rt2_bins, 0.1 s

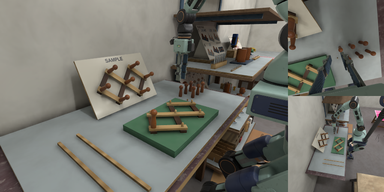R 454 -61 859, 0 1 -100, 1 -100 -1, 38. Base. Camera 25 705 1073, 63 -69 -36, -74 -67 0

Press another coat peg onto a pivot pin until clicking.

0 130 122 122 128 128 128 185 128 128 128
